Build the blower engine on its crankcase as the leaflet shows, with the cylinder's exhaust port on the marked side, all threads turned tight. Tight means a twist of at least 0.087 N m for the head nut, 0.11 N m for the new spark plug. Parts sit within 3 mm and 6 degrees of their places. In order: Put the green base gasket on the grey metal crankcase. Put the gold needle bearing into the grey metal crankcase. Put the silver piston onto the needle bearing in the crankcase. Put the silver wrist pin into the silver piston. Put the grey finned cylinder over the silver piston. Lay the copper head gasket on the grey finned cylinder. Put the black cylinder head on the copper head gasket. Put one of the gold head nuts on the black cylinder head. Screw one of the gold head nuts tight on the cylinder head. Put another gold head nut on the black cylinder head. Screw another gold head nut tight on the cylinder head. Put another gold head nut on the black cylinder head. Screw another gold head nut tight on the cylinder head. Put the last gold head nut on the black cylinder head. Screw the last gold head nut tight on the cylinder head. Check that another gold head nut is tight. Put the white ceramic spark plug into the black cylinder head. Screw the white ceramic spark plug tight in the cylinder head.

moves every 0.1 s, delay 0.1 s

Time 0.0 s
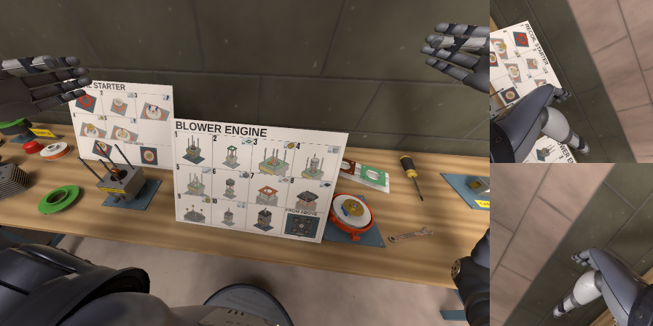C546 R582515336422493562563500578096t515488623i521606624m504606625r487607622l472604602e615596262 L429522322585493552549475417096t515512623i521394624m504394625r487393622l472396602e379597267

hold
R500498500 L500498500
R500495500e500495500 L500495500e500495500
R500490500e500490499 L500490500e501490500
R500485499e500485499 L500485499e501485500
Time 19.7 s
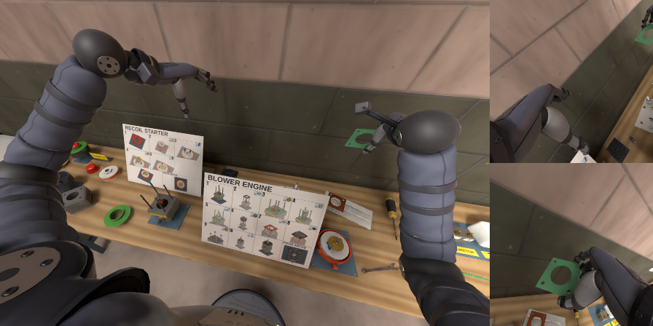C546 R595578347511592538562464570049t515505624i515594626m506545563r490543556l478542551e599606268 L468557364525593528440537429096t515512623i521394624m504394625r487393622l472396602e385570301

R495497498 L495499496 B479499546
L494499497 B476499555
R497499500 B472498562
B469498567
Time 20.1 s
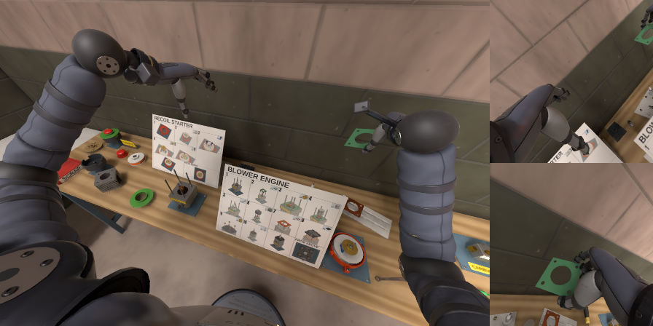C546 R595578347511592538562464570049t515505624i515594626m506545563r490543556l478542551e600606269 L467557364525593528440537429096t515512623i521394624m504394625r487393622l472396602e386570302

B467498571
B466498574
B465497577
B464497578
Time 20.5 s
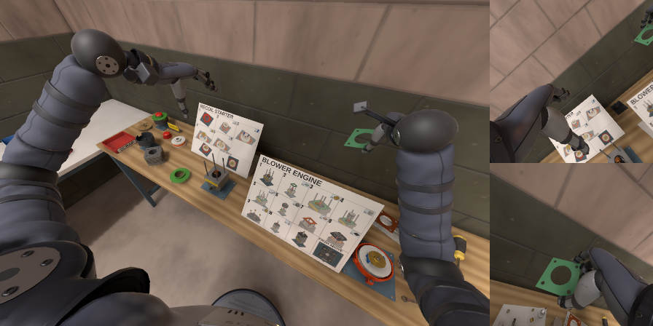C546 R595578347511592538562464570049t515505624i515594626m506545563r490543556l478542551e599606269 L467557364525593528440537429096t515512623i521394624m504394625r487393622l472396602e385570302

B465497575
B466497572
R502500499 B468498568
B471498562
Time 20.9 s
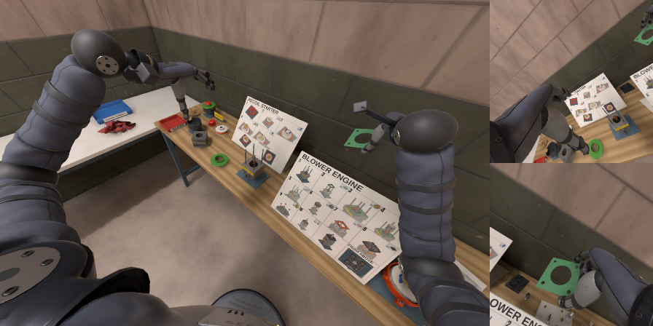C546 R595578347511592538562464570049t515505624i515594626m506545563r490543556l478542551e600606269 L467557364525593528440537429096t515512623i521394624m504394625r487393622l472396602e386570302

B474498556
B478498549
B482499538
R502501500 L502500501 B486499528
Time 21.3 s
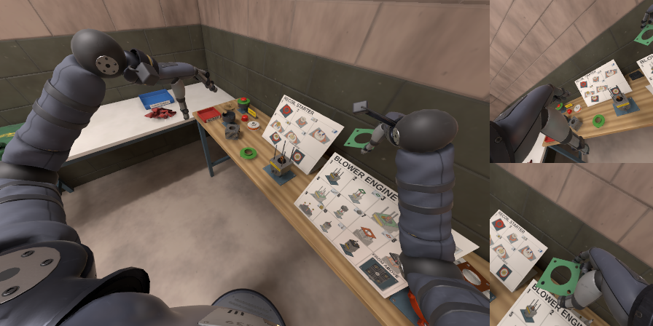C546 R595578347511592538562464570049t515505624i515594626m506545563r490543556l478542551e600606270 L467557364525593528440538429096t515512623i521394624m504394625r487393622l472396602e386570302

B491499519
R503501500 L503500501 B496499510
R503501501 L503501502
hold
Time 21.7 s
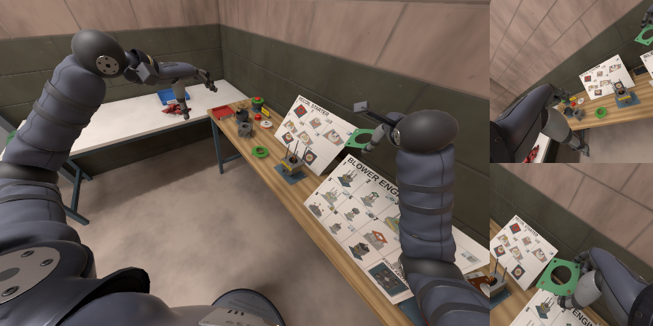C546 R595578347511592538562464570049t515505624i515594626m506545563r490543556l478542551e600606270 L468557364525593528440538430096t515512623i521394624m504394625r487393622l472396602e386570303

hold
hold
hold
hold
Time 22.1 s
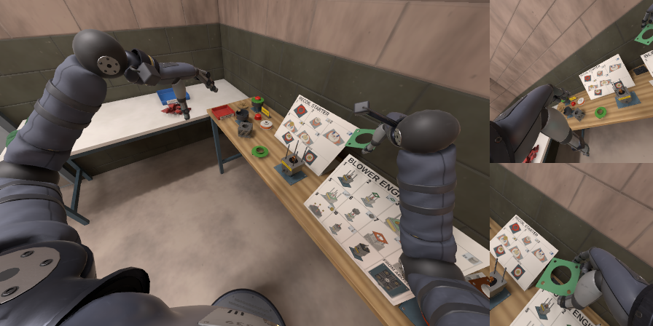C546 R595578347511592538562464570049t515505624i515594626m506545563r490543556l478542551e599606269 L468557364524593528440537429096t515512623i521394624m504394625r487393622l472396602e386570302

hold
hold
R496506508500501502500
R491513516501502504500
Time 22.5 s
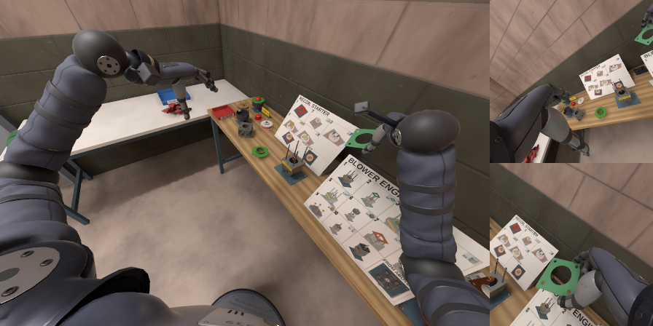C546 R595578347511592538562464570049t515505624i515594626m506545563r490543556l478542551e599606269 L468557364525593528440537429096t515512623i521394624m504394625r487393622l472396602e386570302

R486521524502504506500
R482527531502505508500
R479532537502505508500
R478534539502506508500e485501509
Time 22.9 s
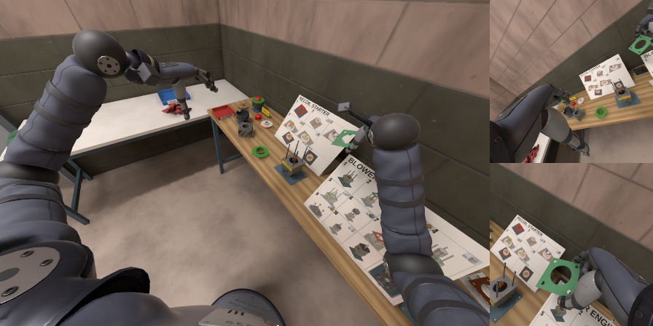C546 R589587357504592539568469566049t515505624i515594626m506545563r490543556l478542551e592609272 L468557364524593528440537429096t515512623i521394624m504394625r487393622l472396602e386570302

R478534540503506509500e496493510
R479533540503506510500e497489512
R478534539502505512500e498485515
R479534539502505513500e491487516
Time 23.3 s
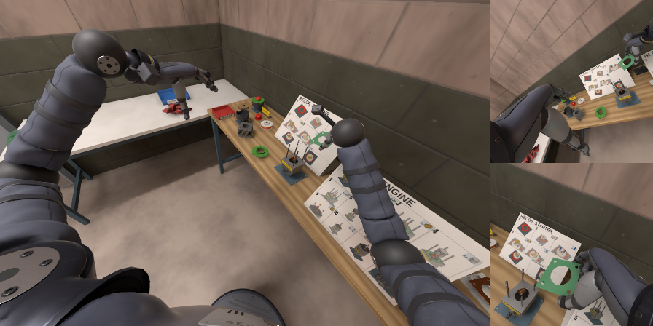C546 R579602375496591542578477559049t515505624i515594626m506545563r490543556l478542551e587607276 L468557364525593528440537429096t515512623i521394624m504394625r487393622l472396602e386570302

R481532538501505515500e480492516
R481530535501503515500e475493516
R486526525501502512500
R492522515501502508500
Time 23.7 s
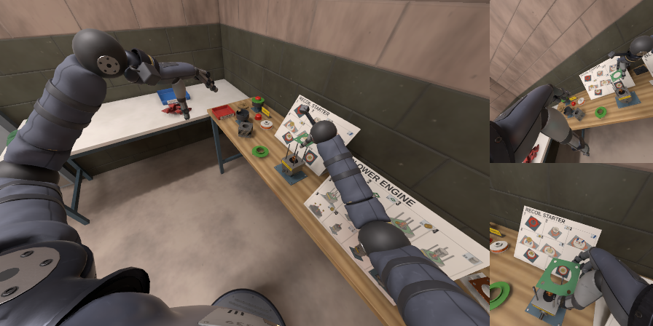C546 R569616391479588543585494553049t515505624i515594626m506545563r490543556l478542551e580603283 L468557364524593528440537429096t515512623i521394624m504394625r487393622l472396602e386570302

R497519507
R499517502500500501500
R501510500
R501503500
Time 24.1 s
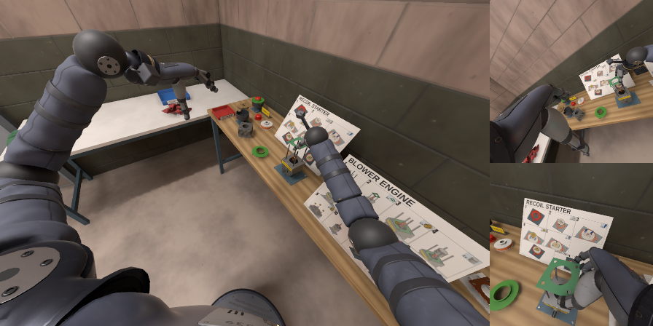C546 R566626396474586544586500552049t515505624i515594626m506545563r490543556l478542551e575603285 L468557364525593528440537429096t515512623i521394624m504394625r487393622l472396602e386570302

hold
hold
hold
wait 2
R500503500503500502500
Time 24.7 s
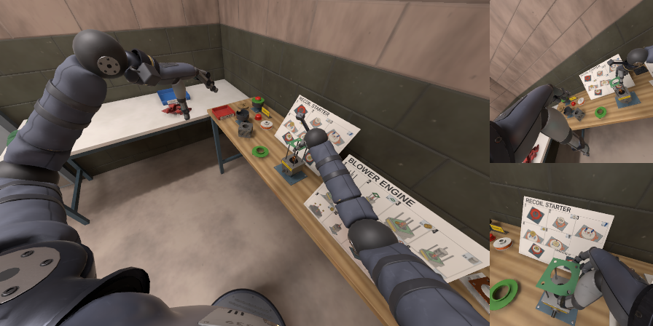C546 R567626396474586544586500552049t515505624i515594626m506545563r490543556l478542551e576604284 L468557364525593528440537429096t515512623i521394624m504394625r487393622l472396602e386570302

R500506500506500504500
R500507499507500504500
R500506499507500503500
R500505499
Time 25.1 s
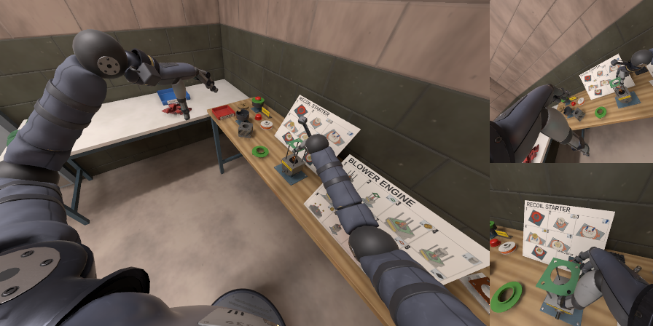C546 R567629396470581551586500552049t515505624i515594626m506545563r490543556l478542551e576607281 L468557364525593528440537429096t515512623i521394624m504394625r487393622l472396602e386570302

R500504500
R500504500
R500505500
R500505500
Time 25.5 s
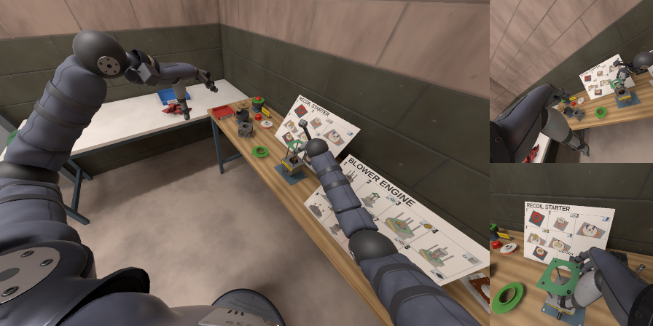C546 R567630396469579552586499552049t515505624i515594626m506545563r490543556l478542551e576609280 L468557364525593528440537429096t515512623i521394624m504394625r487393622l472396602e386570302

R500504500
hold
hold
hold
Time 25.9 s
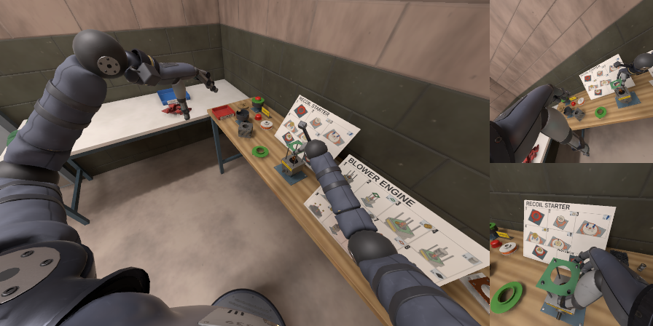C546 R567632396469580552586499552049t515505624i515594626m506545563r490543556l478542551e576609280 L468557364525593528440537429096t515512623i521394624m504394625r487393622l472396602e386570302

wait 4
R500509500
R500519500
R500526499
R500527499
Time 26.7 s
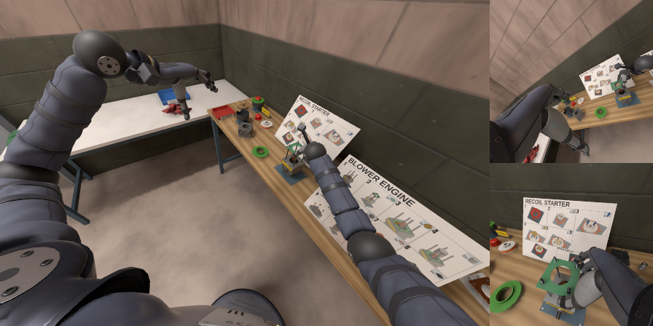C546 R567636396469580552586499552049t515505624i515594626m506545563r490543556l478542551e575610279 L468557364525593528440537429096t515512623i521394624m504394625r487393622l472396602e386570302

R500524499t499511500i501490501
R500519500e500502499
R500515500e501501500
R501512500e499501499
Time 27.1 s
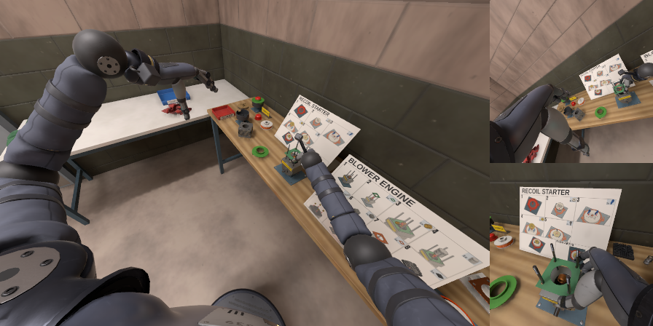C546 R566646396469579552586499552049t514505624i515594626m506545563r490543556l478542551e574612278 L468557364525593528440537429096t515512623i521394624m504394625r487393622l472396602e386570302

R500511500e497501499
R500510499e497501499
R500506499e499500499
R500502500t502511500i500489501
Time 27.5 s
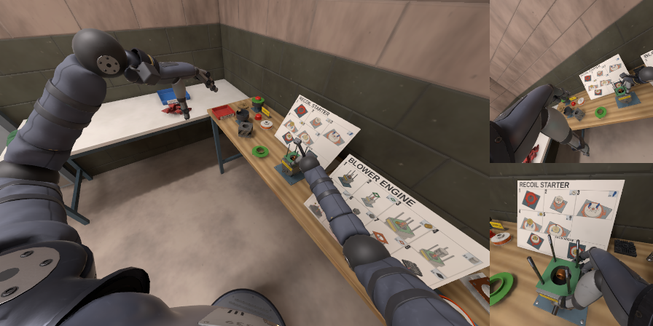C546 R567651396469579552586499552049t513505624i516594626m506545563r490543556l478542551e573612278 L468557364525593528440537429096t515512623i521394624m504394625r487393622l472396602e386570302

hold
hold
Rt501508500i500492501
Rt500503500i500497500
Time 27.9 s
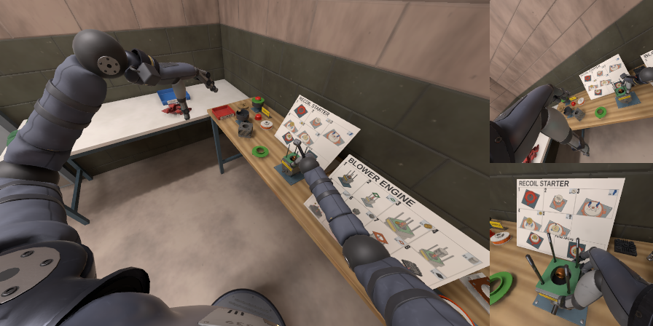C546 R567652396469579552586499552049t515505624i515594626m506545563r490543556l478542551e573612278 L468557364525593528440537429096t515512623i521394624m504394625r487393622l472396602e386570302

Rt499499500i500501500
Rt499498500i500502500
Rt499497500i500503500
Rt500496500i500504500
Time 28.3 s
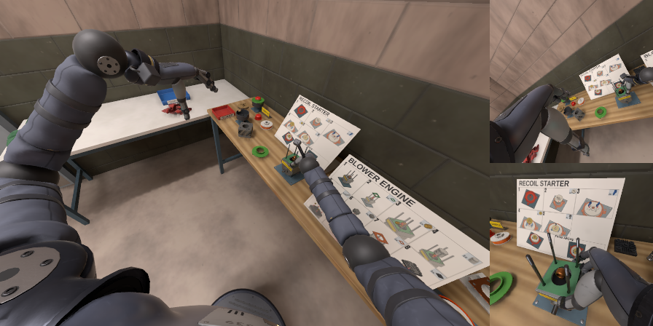C546 R567652396469579552586499552052t514503624i515596625m506545563r490543556l478542551e573612278 L468557364525593528440537429096t515512623i521394624m504394625r487393622l472396602e386570302

Rt500492500i500505499m500499505r500498504l501498504
Rt501493500i500501500m500498507r500499503l500499503
Ri500499500m500499509r500498507l501498506
Rm500500506r500500504
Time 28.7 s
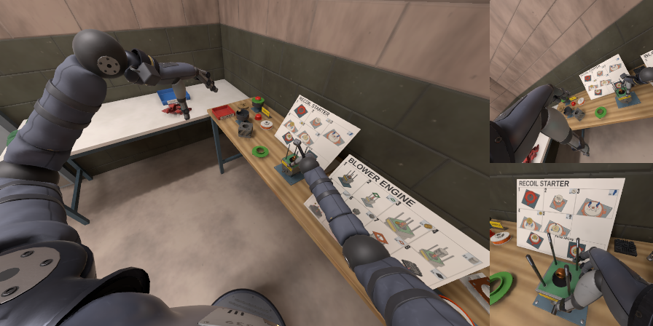C546 R567652396469579552586499552061t514496624i515601625m506543567r490542559l478541553e573612278 L468557364525593528440537429096t515512623i521394624m504394625r487393622l472396602e386570302

Rm500501504r500500504l500499502
Rr500500502l500500502
Rr500500502
Rm500500501
Rr500500502l501500501
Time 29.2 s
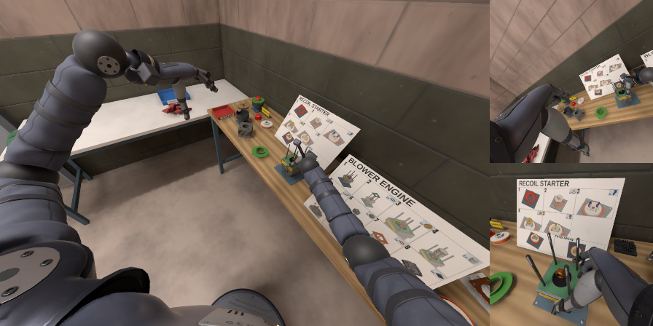C546 R567652396469579552586499552062t515495624i515599625m506544574r490541564l478540558e573612278 L468557364525593528440537429096t515512623i521394624m504394625r487393622l472396602e386570302

R500498500r500499501
R500490500r500499501l500500501
R501481500
R501475500
R500472499
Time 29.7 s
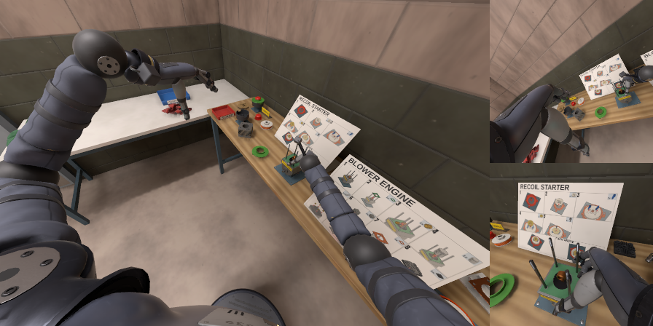C546 R567648396469579552586499552062t515495624i515599625m506544574r490541566l478539559e574612278 L468557364525593528440537429096t515512623i521394624m504394625r487393622l472396602e386570302

R500469500
R500465500
R502461496500500497500
R505459490500499493500e514494500
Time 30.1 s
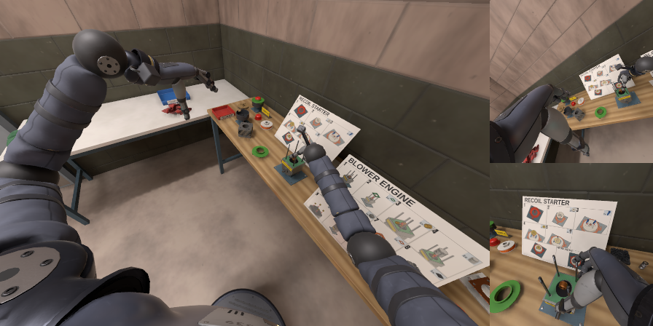C546 R567634396469579552586499552062t515495624i515599625m506544574r490540566l478539559e576610279 L468557364525593528440537429096t515512623i521394624m504394625r487393622l472396602e386570302

R511458479499497487500e523496495
R516460469498495481500
R519462464497493480500
R519462463496492481500
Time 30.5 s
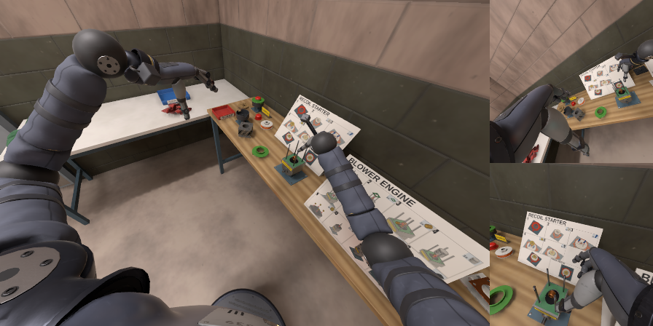C546 R572616387483585551582483555062t515494624i515599625m506544574r490540566l478539559e585608277 L468557364525593528440537429096t515512623i521394624m504394625r487393622l472396602e386570302

R520462463496492483500
R520462464496492486500e534487486
R520462464496491488500e535484485
R521462464496490490500
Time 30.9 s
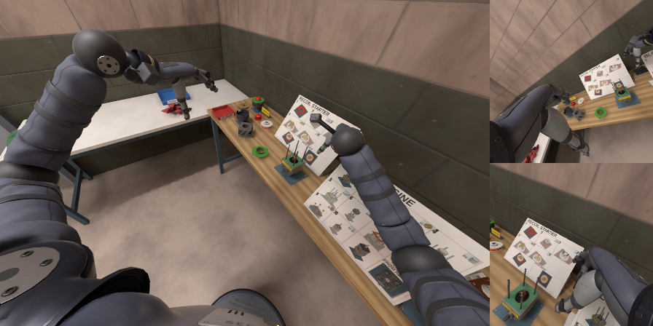C546 R581599371500589545568467565062t515494624i515599625m506544574r490540566l478539559e599605271 L468557364525593528440537429096t515512623i521394624m504394625r487393622l472396602e386570302

R522462463497490492500
R522462463498490493500
R521462463499490493500
R521461464500490493500
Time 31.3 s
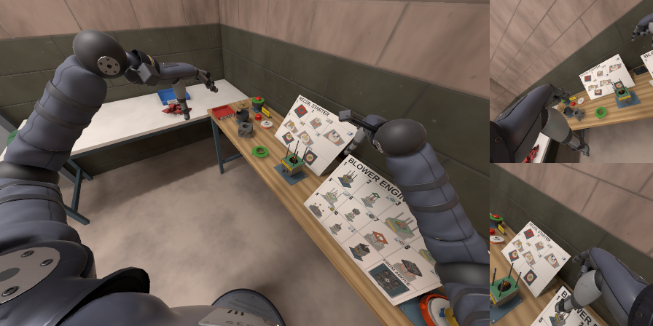C546 R590583355506590542553461576062t515494624i515599625m506544574r490540566l478539559e613598263 L468557364525593528440537429096t515512623i521394624m504394625r487393622l472396602e386570302

R521461464501489493500
R520463464501490493500
R519466466501491493500e523478473
R516470471502492493500
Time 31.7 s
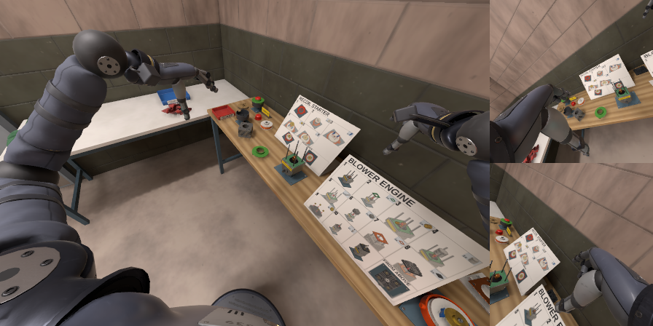C546 R600566339509589545536455582062t515494624i515599625m506544574r490540566l478539559e624590252 L468557364525593528440537429096t515512623i521394624m504394625r487393622l472396602e386570302

R512477478502494494500
R508485485501497496500
R504493493500499498500
hold
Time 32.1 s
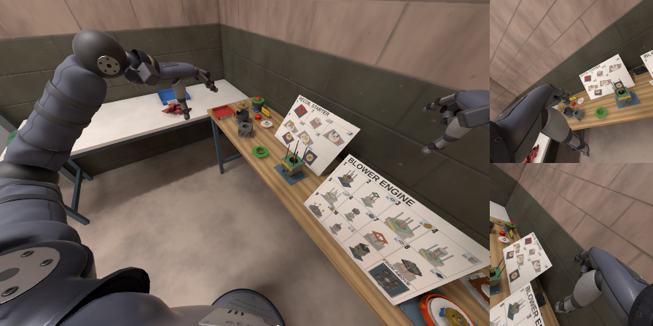C546 R605555329513587548524450583062t515494624i515599625m506544574r490540566l478539559e631583243 L468557364525593528440537429096t515512623i521394624m504394625r487393622l472396602e386570302

R500500501
hold
hold
Lr500502500
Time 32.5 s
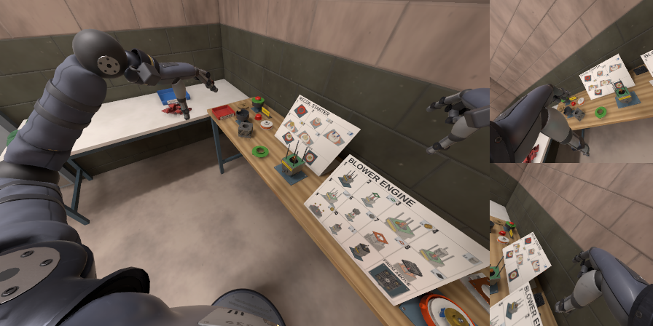C546 R606555328513587548524450584062t515494624i515599625m506544574r490540566l478539559e631583243 L468557364525593528440537429096t515512623i521394624m504394625r487393622l472396602e386570302

Li501500500m501500500r500520501l501508504
Li502500500r501552487l503537506
Lm502500500r502563458l507561486
Li502500500r502543447l507555457
Lr502516459l504528453
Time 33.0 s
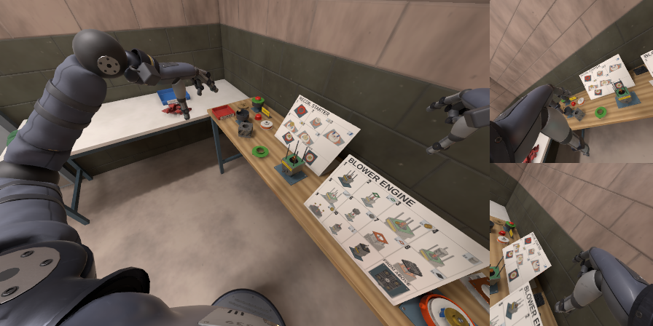C546 R606555328513587548524450584062t515494624i515599625m506544574r490540566l478539559e631583243 L468557364525593528440537429096t515512623i523395624m505394625r488444608l474433608e386570302

Lr501502485l501504471
Lr500500498l500499493
Lr500499497l501499497
Lr500500498l500500498 B500500497
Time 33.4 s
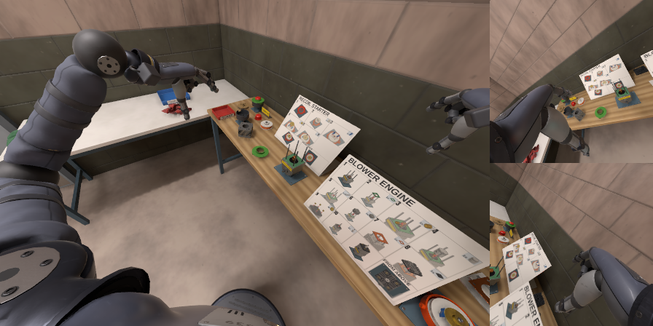C546 R606555328513587548524450584062t515494624i515599625m506544574r490540566l478539559e631583243 L468557364525593528440537429096t515512623i524395624m506394625r490460569l479461562e386570302

Lr500500498 B500500492
Lr500500499 B500500487
B500500481
B500500476
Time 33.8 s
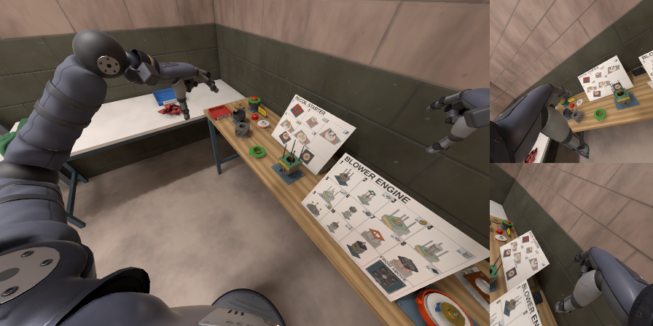C546 R606555328513587548524450584062t515494624i515599625m506544574r490540566l478539559e631583244 L468557364525593528440537429096t515512623i524395624m506394625r490460567l479461560e385570301

R501500499 L501500500 B499500471
R501500499 L501500500 B499500466
B500500460
R501500499 L501499499 B500500456
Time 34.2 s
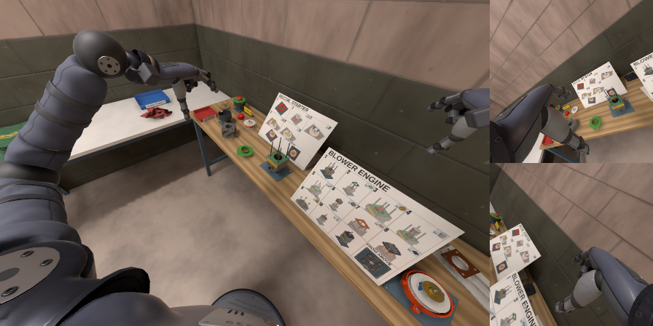C546 R606554328513587548524450584062t515494624i515599625m506544574r490540566l478539559e631583245 L468557364525593528440537429096t515512623i524395624m506394625r490460566l479461560e385570300

B499500453
L501500500 B499500448
R500499499 B500500443
B500500440
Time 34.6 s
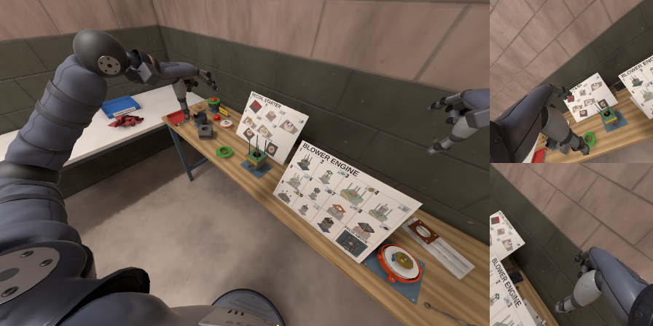C546 R606555328513587548524450584062t515494624i515599625m506544574r490540566l478539559e631583245 L468557364525593528440537429096t515512623i524395624m506394625r490460566l479461560e384570300

R501500499 L501500500 B499500437
B499500433
B499500429
L501499499 B499500426
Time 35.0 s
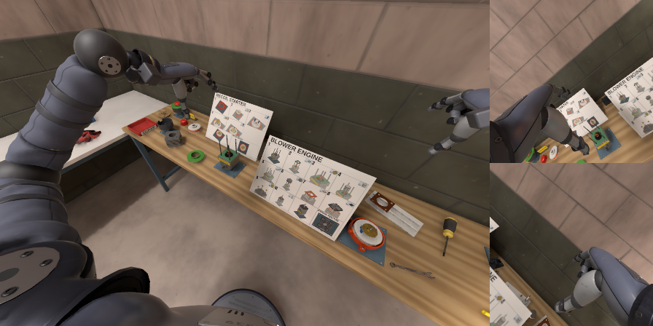C546 R606555328513587548524450584062t515494624i515599625m506544574r490540566l478539559e631583246 L468557364525593528440537429096t515512623i524395624m506394625r490460566l479461560e384570299

B499500424
B499500422
B499500420
B499499418
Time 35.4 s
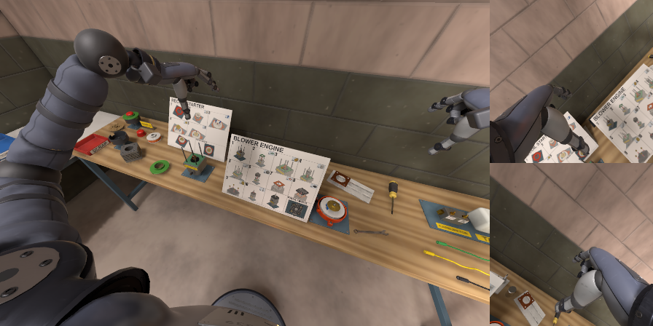C546 R606555328513587548524450584062t515495624i515599625m506544574r490540566l478539559e630583246 L468557364525593528440537429096t515512623i524395624m506394625r490460566l479461560e384570299

B499499417
B499499416
B499499415
B499499415
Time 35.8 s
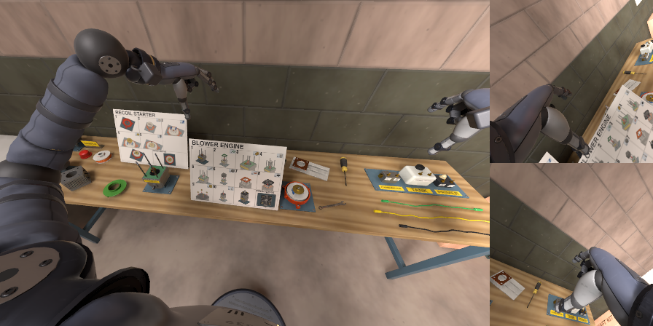C546 R606555328513587548524450584062t515494624i515599625m506544574r490540566l478539559e630583247 L468557364525593528440537429096t515512623i524395624m506394625r490460566l479461560e383570299

B499499415
B499499415
B499499416
B498499417
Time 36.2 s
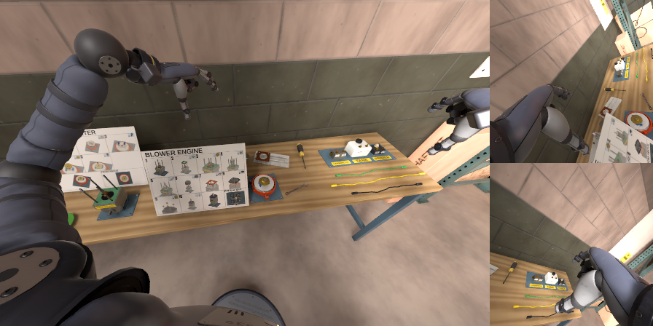C546 R606555328513587548524450584062t515494624i515599625m506544574r490540566l478539559e630583246 L468557364525593528440537429096t515512623i524395624m506394625r490460566l479461560e383570299

B498499419
B499499420
B499499422
B499498426
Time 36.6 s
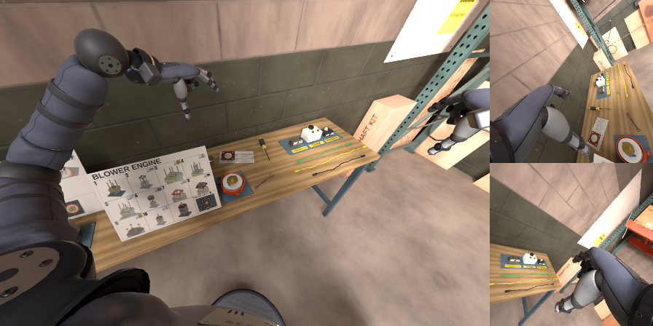C546 R606554328513587548524450584062t515494624i515599625m506544574r490540566l478539559e630583246 L468557364525593528440537429096t515512623i524395624m506394625r490460566l479461560e384570299

R500500500 B499498428
B499498431
B499498435
B499498438
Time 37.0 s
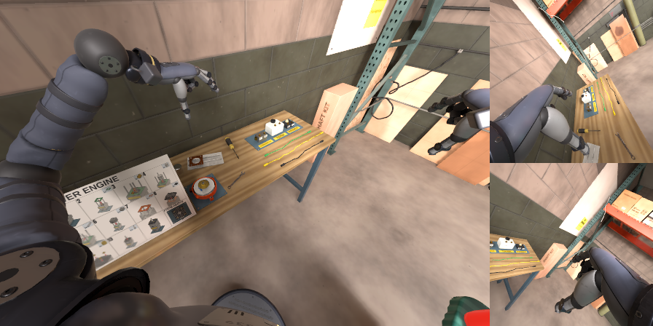C546 R606555328513587548524450584062t515494624i515599625m506544574r490540566l478539559e630583245 L468557364524593528440537429096t515512623i524395624m506394625r490460566l479461560e384570300

B499498442
L499500500 B498498446
B498498451
B498498454
